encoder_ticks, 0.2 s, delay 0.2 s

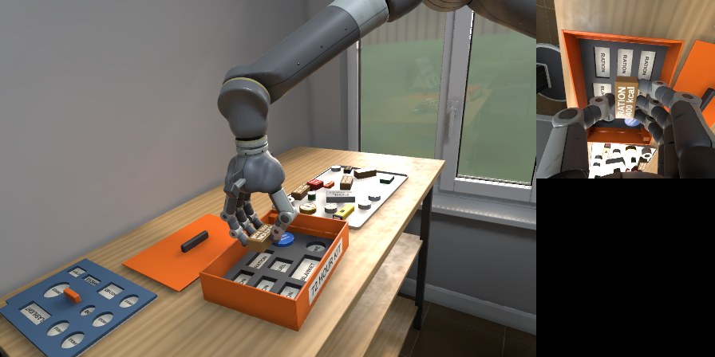R joints -19 56 21 68 -43 72 15, 662 337 132, 2 -5 -100, 99 14 1, 32, tips 0 -28 175, 30 27 178, 0 27 178, -30 27 178. Torso joints 860. Base. Camera 260 825 484, 57 -74 -35, -81 -58 -9
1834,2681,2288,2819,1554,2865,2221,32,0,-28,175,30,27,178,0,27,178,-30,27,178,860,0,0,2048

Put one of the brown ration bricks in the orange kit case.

1801,2715,2295,2783,1542,2869,2265,17,0,-22,173,30,22,177,0,23,177,-30,23,177,860,0,0,2048
